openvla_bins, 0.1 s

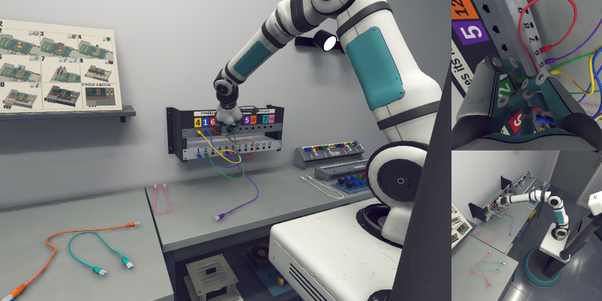R 19 -85 981, 7 56 83, -86 45 -23, 23, tips 0 -23 145, -14 4 115, 11 14 144, -11 15 148, 21 7 90. Base. Camera 1308, 2 -96 -27

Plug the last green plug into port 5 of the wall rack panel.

130 125 123 126 128 128 30 128 128 128 128 128 128 128 128 128 129 128 129 128 128 128 128 128 128
